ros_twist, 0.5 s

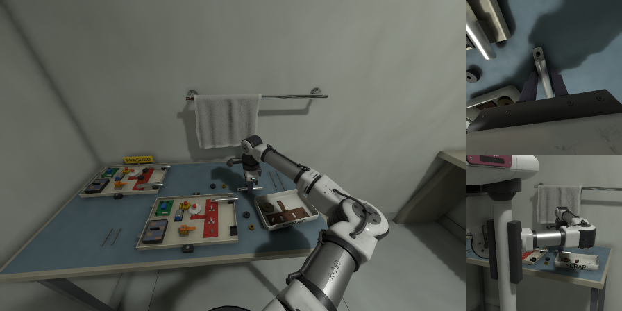R 754 -106 3, 0 -1 -100, 100 2 0, 28. Base. Camera 258 -5 519, 83 -5 -56, -6 -100 0

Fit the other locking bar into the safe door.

twist: {linear: {x: 0.000, y: 0.000, z: 0.000}, angular: {x: 0.00, y: 0.00, z: 0.00}}
gripper: {position: 0.000}
cmd_vel: {linear: {x: 0.000, y: 0.000}, angular: {z: 0.000}}
